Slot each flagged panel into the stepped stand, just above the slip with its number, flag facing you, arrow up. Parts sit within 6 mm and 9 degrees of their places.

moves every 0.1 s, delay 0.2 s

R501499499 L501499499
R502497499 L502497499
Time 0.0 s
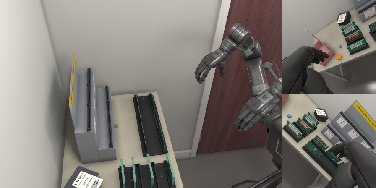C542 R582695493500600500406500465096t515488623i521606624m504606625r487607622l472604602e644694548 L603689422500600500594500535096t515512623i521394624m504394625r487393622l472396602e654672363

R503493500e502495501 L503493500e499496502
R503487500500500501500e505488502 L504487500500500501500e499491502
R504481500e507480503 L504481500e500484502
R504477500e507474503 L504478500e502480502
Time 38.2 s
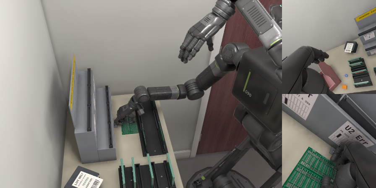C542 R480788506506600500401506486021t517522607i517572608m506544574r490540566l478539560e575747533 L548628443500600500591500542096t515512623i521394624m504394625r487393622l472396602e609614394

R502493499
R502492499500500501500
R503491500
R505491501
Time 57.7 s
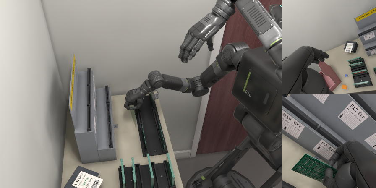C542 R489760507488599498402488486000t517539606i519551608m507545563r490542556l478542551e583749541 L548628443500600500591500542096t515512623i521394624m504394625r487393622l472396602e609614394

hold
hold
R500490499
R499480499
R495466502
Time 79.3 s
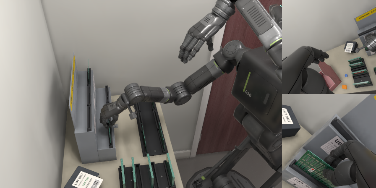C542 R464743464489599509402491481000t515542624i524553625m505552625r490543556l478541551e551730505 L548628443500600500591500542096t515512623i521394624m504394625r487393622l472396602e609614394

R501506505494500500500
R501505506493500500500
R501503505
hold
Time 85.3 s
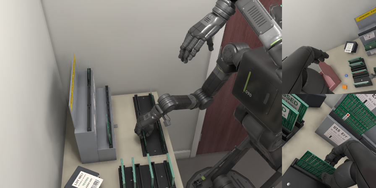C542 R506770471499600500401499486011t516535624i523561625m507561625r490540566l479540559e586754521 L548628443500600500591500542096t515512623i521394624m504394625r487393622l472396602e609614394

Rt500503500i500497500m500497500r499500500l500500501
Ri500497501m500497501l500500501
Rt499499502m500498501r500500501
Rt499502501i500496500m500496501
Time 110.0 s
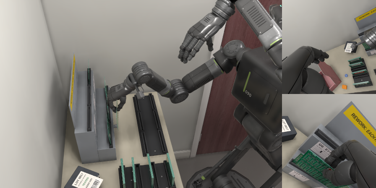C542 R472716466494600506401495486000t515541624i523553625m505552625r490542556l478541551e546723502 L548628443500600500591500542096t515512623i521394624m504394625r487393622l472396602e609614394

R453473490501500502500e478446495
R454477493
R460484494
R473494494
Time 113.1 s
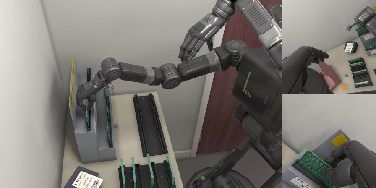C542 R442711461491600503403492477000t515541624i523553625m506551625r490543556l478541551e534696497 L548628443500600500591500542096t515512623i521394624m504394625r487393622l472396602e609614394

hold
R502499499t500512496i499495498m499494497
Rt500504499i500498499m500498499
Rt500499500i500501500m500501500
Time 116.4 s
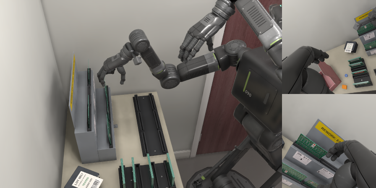C542 R470688477492600499401492486064t514507624i524586625m507586625r490541566l479539559e535705508 L548628443500600500591500542096t515512623i521394624m504394625r487393622l472396602e609614394

hold
hold
hold
hold
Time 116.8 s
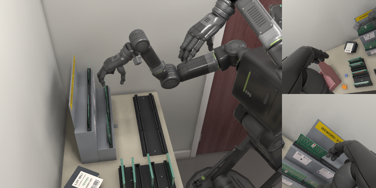C542 R470688477492600499401492486064t514507624i524586625m507586625r490541566l479539559e535705508 L548628443500600500591500542096t515512623i521394624m504394625r487393622l472396602e609614394

done
